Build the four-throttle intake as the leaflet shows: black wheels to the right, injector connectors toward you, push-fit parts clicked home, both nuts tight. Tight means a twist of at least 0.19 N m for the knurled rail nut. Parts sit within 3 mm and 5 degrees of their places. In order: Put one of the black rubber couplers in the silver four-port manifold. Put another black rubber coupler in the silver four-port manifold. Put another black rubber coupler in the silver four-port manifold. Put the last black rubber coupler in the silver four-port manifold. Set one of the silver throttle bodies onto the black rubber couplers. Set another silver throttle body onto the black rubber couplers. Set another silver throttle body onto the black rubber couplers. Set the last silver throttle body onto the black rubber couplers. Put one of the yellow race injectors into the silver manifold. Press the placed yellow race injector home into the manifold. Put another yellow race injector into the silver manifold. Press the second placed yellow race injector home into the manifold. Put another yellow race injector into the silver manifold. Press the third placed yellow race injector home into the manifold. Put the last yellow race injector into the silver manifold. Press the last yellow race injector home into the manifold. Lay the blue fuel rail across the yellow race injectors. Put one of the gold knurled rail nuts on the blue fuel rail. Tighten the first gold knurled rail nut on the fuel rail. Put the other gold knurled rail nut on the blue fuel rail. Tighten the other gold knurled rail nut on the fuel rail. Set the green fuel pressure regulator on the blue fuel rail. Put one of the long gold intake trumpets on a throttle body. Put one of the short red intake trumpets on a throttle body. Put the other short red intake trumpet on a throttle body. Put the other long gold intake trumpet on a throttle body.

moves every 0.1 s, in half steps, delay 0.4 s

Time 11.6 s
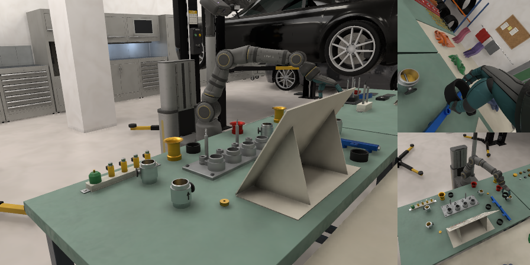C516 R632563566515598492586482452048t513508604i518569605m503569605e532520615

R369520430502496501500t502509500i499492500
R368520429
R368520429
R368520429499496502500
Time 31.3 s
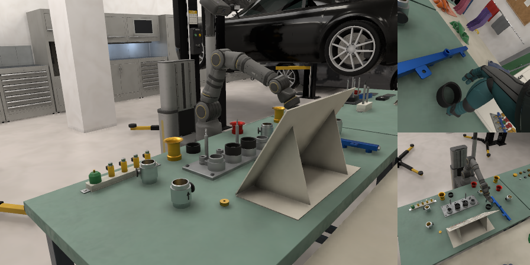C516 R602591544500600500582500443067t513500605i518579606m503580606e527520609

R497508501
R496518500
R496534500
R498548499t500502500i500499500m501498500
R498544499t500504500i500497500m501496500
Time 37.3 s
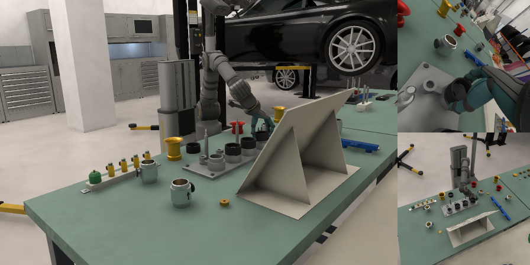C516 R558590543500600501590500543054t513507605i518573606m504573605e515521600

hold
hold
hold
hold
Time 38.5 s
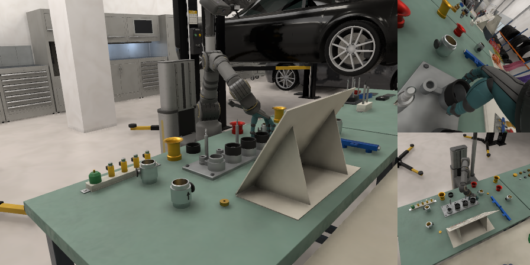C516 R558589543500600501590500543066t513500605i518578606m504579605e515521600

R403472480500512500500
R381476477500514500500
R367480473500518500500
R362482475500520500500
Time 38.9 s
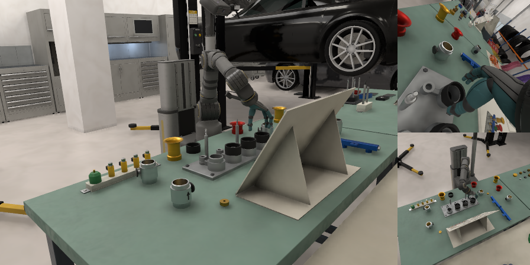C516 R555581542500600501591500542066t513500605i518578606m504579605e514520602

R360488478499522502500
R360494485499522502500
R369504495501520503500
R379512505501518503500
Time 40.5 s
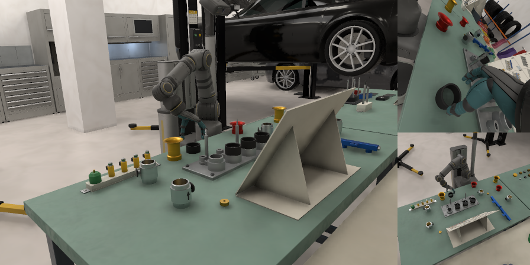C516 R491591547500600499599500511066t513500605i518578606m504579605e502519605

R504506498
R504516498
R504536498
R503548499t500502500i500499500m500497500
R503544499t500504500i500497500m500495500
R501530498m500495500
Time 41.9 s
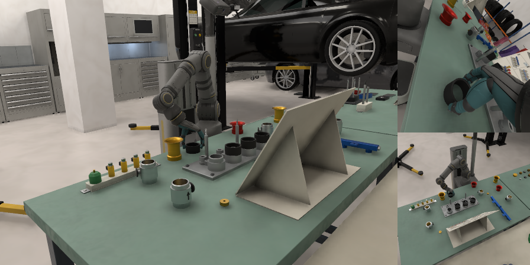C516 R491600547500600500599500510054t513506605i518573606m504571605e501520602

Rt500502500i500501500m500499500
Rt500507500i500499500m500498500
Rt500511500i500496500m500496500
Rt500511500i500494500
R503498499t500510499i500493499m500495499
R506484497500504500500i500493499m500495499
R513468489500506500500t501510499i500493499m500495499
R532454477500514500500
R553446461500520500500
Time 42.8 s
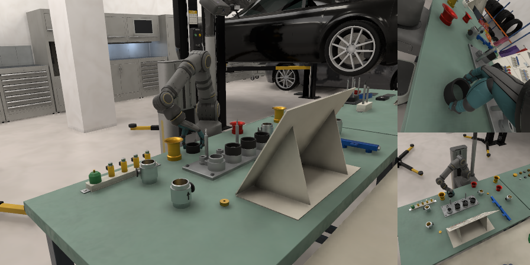C516 R491600547500600500599500510051t513508605i518571606m503571606e501520602

R574442446498530499500
R590440434498536499500
R598438428498544499500t500512499i499492499m500494499
R602438425500548500500
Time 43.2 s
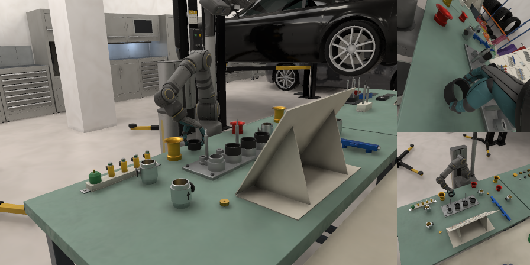C516 R494595545500600500600500506049t513508604i518569605m503570605e502520604

R597440422500550500500
R588444422498548499500
R571454419499544497500
R553464417499540497500
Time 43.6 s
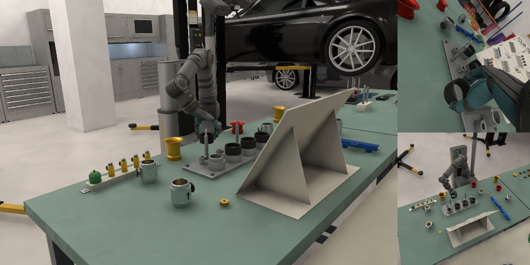C516 R507586535499600500599501486048t513509604i518569605m503569605e505519606

R530476418498536499500
R507488416498534499500
R483500414498534499500
R465510410498534499500
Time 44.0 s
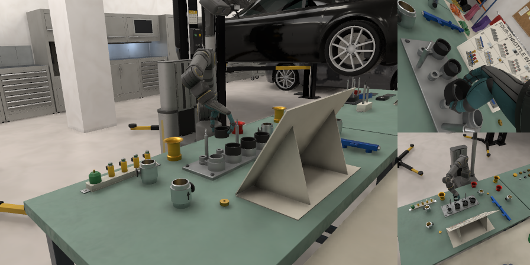C516 R520578522499600501592501462047t513509604i517568605m503568605e507519606

R453520410498532499500
R448528414500530500500
R454536432499524502500
R467538450499518502500
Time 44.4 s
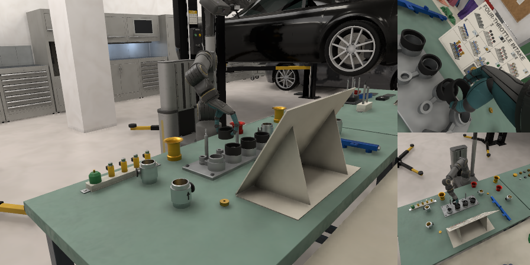C516 R521576509500600501583500445047t513509604i517568605m503568605e508521599

R479530472
Re506508490
hold
hold
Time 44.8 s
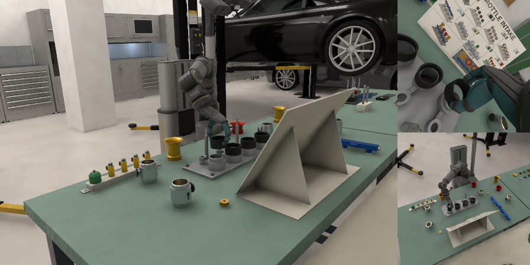C516 R514580497500600501574500433047t513509604i517568605m503568605e507527589

hold
hold
R503506499499500502500
R503512499497500505500
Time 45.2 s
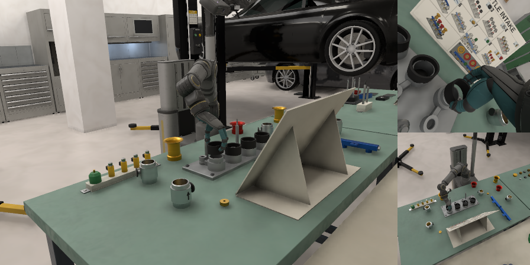C516 R512583494500600500572500430047t513509604i517568605m503568605e507529586

R503516499
R503516499t500509500i500495500m500497500
R503512499t500503500i500498500m500499500
Rt500499500i500501500m500501500
Rt500499500i500501500m500501500
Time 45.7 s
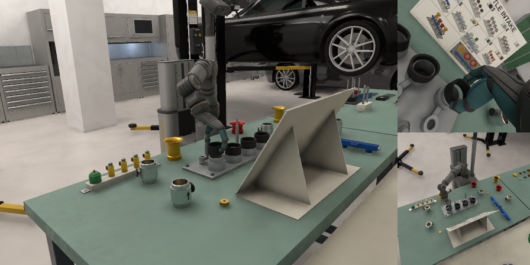C516 R512584494499600500572500430047t513509604i517568605m503568605e508529586

R500502500t500498500i500502500m500502500
hold
Ri500501500
R500502500
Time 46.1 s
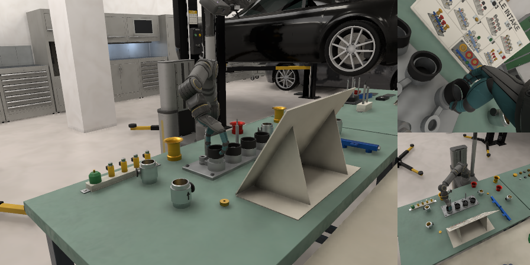C516 R512586494498600499572501430048t512508604i517569605m503569605e508529586

R500504500
R502510501
R502514501
R501516498
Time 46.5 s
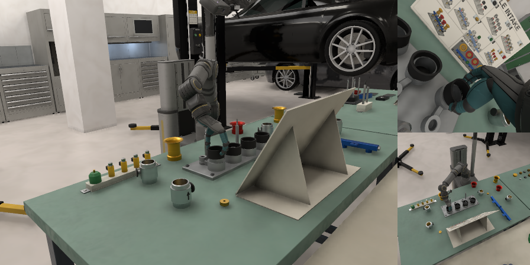C516 R512586494498600499572501430052t512506604i518571605m503571605e508529586

R501516498t500498500i500503500m500503500
R501512498t501492500i500509500m500508500
hold
R500504500t500495500i500505500
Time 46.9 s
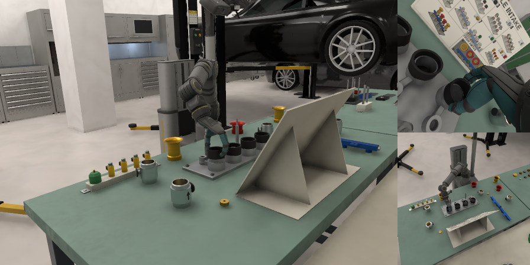C516 R512588494498600499572501430053t512505604i518571605m503571605e508529586

Rt500499500
Rt500501500
hold
hold
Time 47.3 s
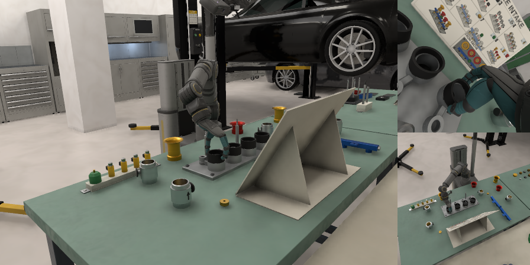C516 R512590494498600499572501430065t513500605i518578605m503577605e508529586

R500498500
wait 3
R502478501
R502458501i500498500
R509446505t500501500i500499500
R519446511500498500500
R542460527500496500500
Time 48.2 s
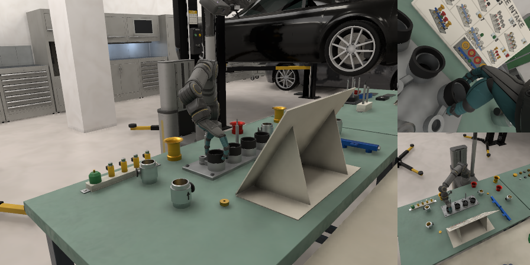C516 R512590494498600499572501430067t513499605i518579605m503579605e508529586

R565472543500494500500
R589484562500492500500
R607490574500490500500
R619496581501488498500
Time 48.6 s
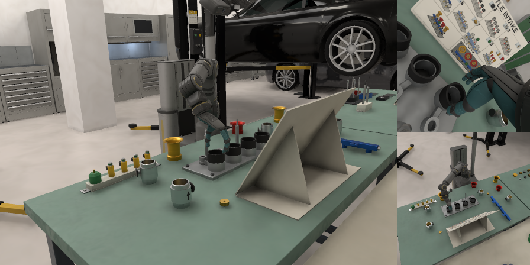C516 R513584494498600499572501430066t513500605i518578605m503579605e509528587

R626498585503488499500
R626498585503486499500
R625498587503486499500
R625498587501484498500
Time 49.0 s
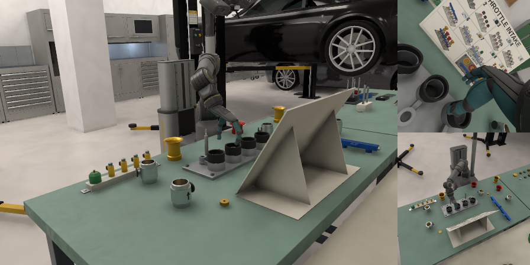C516 R525580503498600498574501433066t513500605i518578605m503579605e512523596

R625498587501484498500
R626498585500484500500
R626498585500484500500
R626500585501484498500
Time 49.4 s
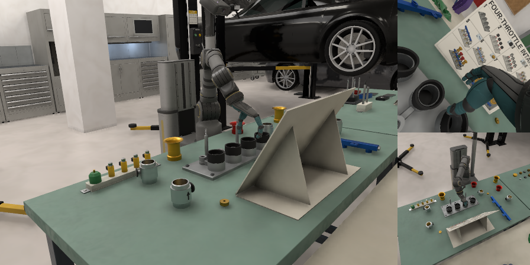C516 R545579516498600499579501438066t513500605i518578605m503579605e514518607

R625498587501484498500
R625500587501482498500
R626498585501482498500
R626498585501482498500
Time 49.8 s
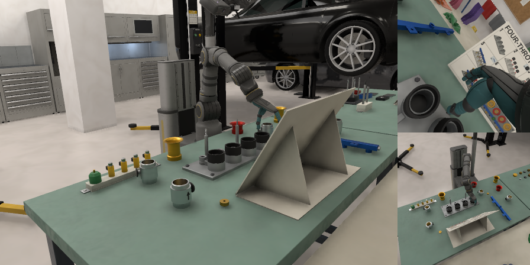C516 R565579530498600499584501445066t513500605i518578605m503579605e515517614

R626498585501484498500
R626498585501484498500
R625498587501484498500
R625498587501484498500
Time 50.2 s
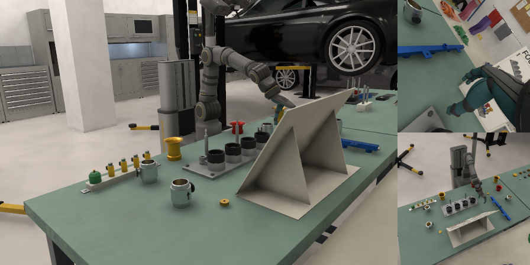C516 R585579543499600499588501453066t513500605i518578605m503579605e516516616

R625498587501484498500
R626498585501484498500
R626498585501486498500
R626498585501486498500
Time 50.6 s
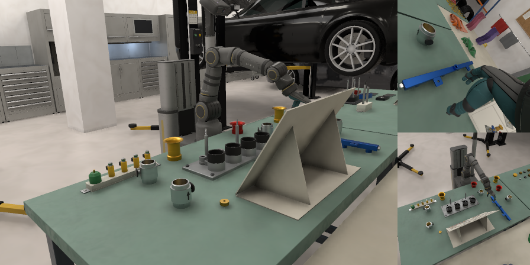C516 R604579557499600499592501461066t513500605i518578605m503579605e521517615

R623500586501488498500
R616502582501488498500
R605508573501490498500
R584518558
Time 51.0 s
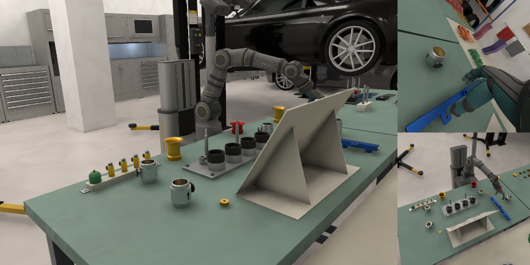C516 R624578570499600500595501469066t513500605i518578605m503579605e530520612

R559526542499494497500
R534522525
hold
hold
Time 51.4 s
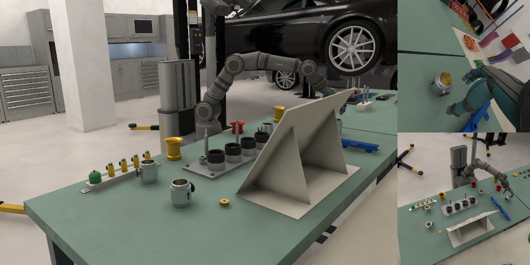C516 R643579583499600500597501476066t513500605i518578605m503579605e543527611

hold
hold
hold
hold
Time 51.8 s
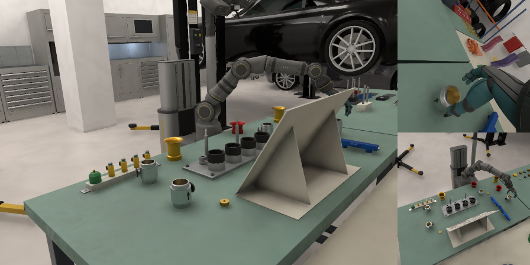C516 R651582589500600500598500478066t513500605i518578605m503579605e549531611

hold
R498498496
hold
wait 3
R496506500500502500500
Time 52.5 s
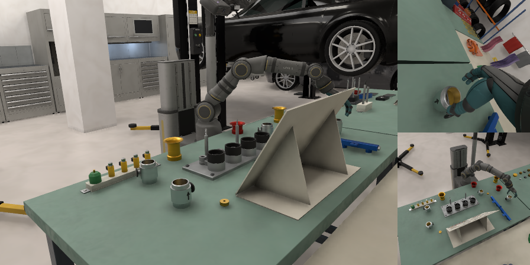C516 R651582589500600500598500478066t513500605i518578605m503579605e549531611

R493516500
R493528500
R496538500
R497546498
R498548499t500502500i500496500m500497500
R498538499t500505500i500494500m500495500
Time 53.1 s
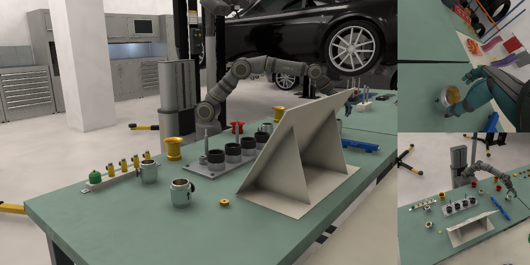C516 R651583589500600500597500478066t513500605i518578605m503579605e549531611

R498526499i500494500
R499514497t499504500i500494500m500495500
Rt499504500i500494500m500495500
Rt500504500i500494500m500495500
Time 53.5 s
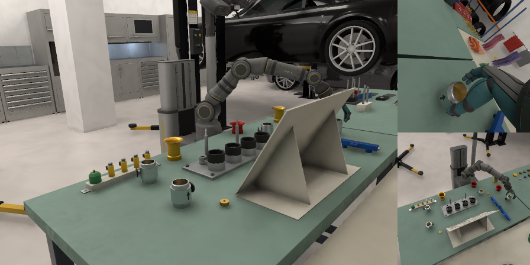C516 R650590589500600500597500477065t513501605i518578605m503578605e549531611

R498500499t500504500i500500501m500495500
Rt500499500i500501500m500495500
Rt500506500i500495500m500498500
Rt501521497i500485498m501494499
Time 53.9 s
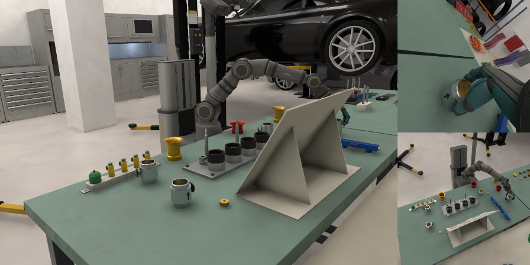C516 R650593589500600500597500477054t513505605i518571605m503572605e549531611

Rt503536492i499477496m501490498
Rt503538489i499475494m501487497
Rt504539488i499473493m500485496
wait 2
R493484496
R484468491
R462456478500498500500
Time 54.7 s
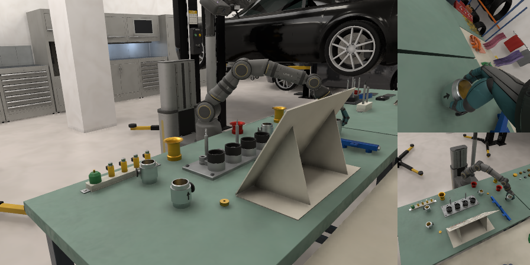C516 R650593589500600500597500477046t512510605i518568605m503568605e549531611

R438450464
R413448447
R395448438500496500500
R383450431
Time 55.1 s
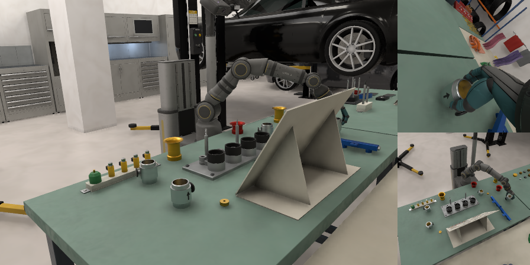C516 R649591588500600500597500477046t513510605i518568605m503568605e549531611

R379452429501494503500
R377452428501494503500
R377452428
R376454427500494500500
